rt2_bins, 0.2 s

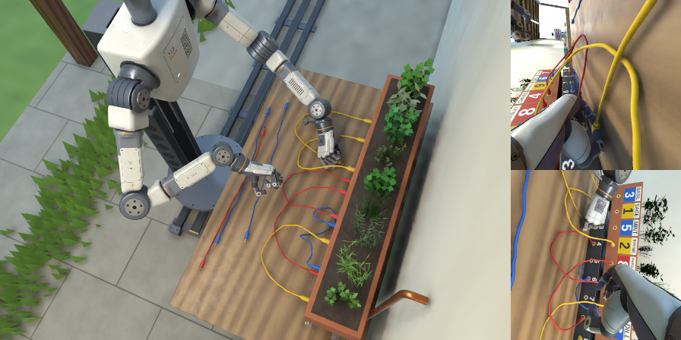R 504 -273 140, 49 -56 -67, 75 66 0, 16, tips 17 25 106, 17 69 108, 7 44 74, -10 40 66, -21 39 59. L 686 -34 3, 73 -14 -67, 19 98 0, 2, tips 17 -33 107, 18 -58 108, 6 -44 65, -10 -41 58, -21 -41 53. Base. Camera 746 -736 1422, -23 37 -90, 94 32 -10

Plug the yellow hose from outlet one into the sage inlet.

0 128 128 128 128 128 128 211 128 128 128 128 128 128 128 128 128 128 128 128 128 128 128 128 130 140 128 128 128 255 128 129 128 127 127 128 128 127 127 127 127 128 128 127 127 128 128 128
